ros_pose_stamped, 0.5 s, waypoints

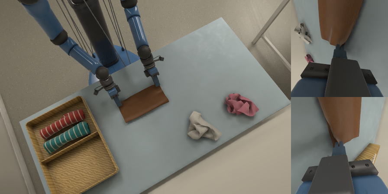R 491 -112 20, 67 0 -74, 74 0 67, 2. L 493 156 22, 67 0 -74, -74 1 -67, 2. Base. Camera 932 -107 1318, -29 12 -95, 49 87 -4
right_pose: {position: {x: 0.4905, y: -0.1115, z: 0.0200}, orientation: {x: 0.660, y: 0.659, z: 0.253, w: 0.256}}
right_gripper: {position: 0.0018}
left_pose: {position: {x: 0.4933, y: 0.1561, z: 0.0216}, orientation: {x: -0.656, y: 0.663, z: -0.253, w: 0.255}}
left_gripper: {position: 0.0018}
base: {forward: 0.0000, left: 0.0000, turn_left: 0.000}

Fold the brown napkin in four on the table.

right_pose: {position: {x: 0.4947, y: -0.1118, z: 0.0240}, orientation: {x: 0.660, y: 0.659, z: 0.253, w: 0.256}}
right_gripper: {position: 0.0148}
left_pose: {position: {x: 0.4975, y: 0.1559, z: 0.0255}, orientation: {x: -0.656, y: 0.663, z: -0.253, w: 0.255}}
left_gripper: {position: 0.0148}
